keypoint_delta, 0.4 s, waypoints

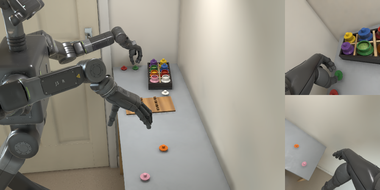R -47 691 940, 0 100 0, 100 0 7, 96, tips 15 -12 123, 21 106 124, 4 106 125, -13 107 122, -28 104 102. L -48 980 1923, 1 100 0, -71 1 -70, 19, tips 14 -30 125, 23 -64 126, 6 -64 126, -10 -40 66, -21 -39 59. Base. Camera 1030, 0 53 85, 100 1 0

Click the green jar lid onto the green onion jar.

R500500500500500500500500500 L501514502501500501493500494t501496500i500503500m500504500r500500499l500500500 B500500500
